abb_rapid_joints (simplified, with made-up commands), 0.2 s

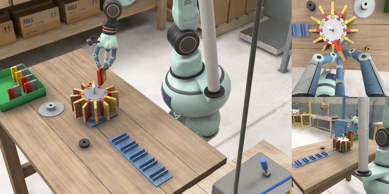R joints -3 -13 132 14 38 89, 332 56 194, 23 17 -96, -9 -98 -20, 6, tips 0 -10 145, 16 8 146, -6 1 145. Torso joints 203. Base. Camera 528 1509 1120, -20 -78 -60, -97 25 0
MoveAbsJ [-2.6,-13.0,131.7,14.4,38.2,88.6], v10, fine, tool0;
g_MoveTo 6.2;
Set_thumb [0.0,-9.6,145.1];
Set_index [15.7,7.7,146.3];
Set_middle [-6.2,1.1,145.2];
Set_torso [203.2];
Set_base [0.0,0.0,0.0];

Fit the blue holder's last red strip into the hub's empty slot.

MoveAbsJ [-2.2,-12.9,131.8,15.4,37.6,87.3], v20, fine, tool0;
g_MoveTo 0.0;
Set_thumb [0.0,-2.2,141.4];
Set_index [1.4,-0.8,138.3];
Set_middle [6.7,-2.0,138.2];
Set_base [-0.1,0.1,0.0];
